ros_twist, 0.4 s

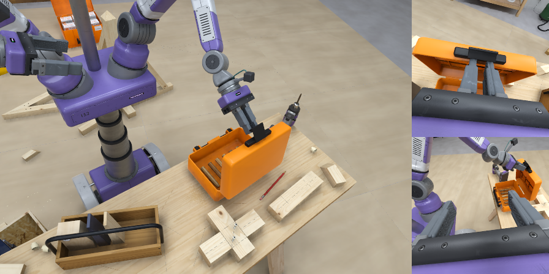R 357 -141 497, 5 92 -38, 100 -3 5, 94. L 625 247 286, 86 3 -51, 4 -100 0, 16. Camera 967 -234 905, -48 43 -77, 58 81 9

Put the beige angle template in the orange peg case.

right_twist: {linear: {x: 0.000, y: 0.000, z: 0.000}, angular: {x: 0.00, y: 0.00, z: 0.00}}
right_gripper: {position: 0.094}
left_twist: {linear: {x: 0.083, y: 0.005, z: 0.008}, angular: {x: 0.00, y: -0.02, z: 0.00}}
left_gripper: {position: 0.016}
